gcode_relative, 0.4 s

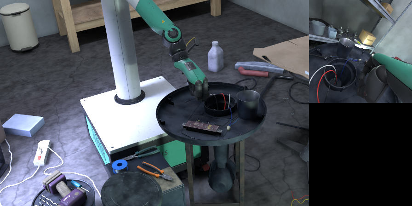R 387 128 496, 6 4 -100, 100 1 6, 0, tips 24 48 133, 28 65 136, 9 54 83. Camera 1606 -486 1303, -81 29 -51, 39 91 -11

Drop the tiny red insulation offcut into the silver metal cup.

G91 G1 X51.7 Y12.9 Z40.7 A-0.4 B-3.5 C0.1 S0.0
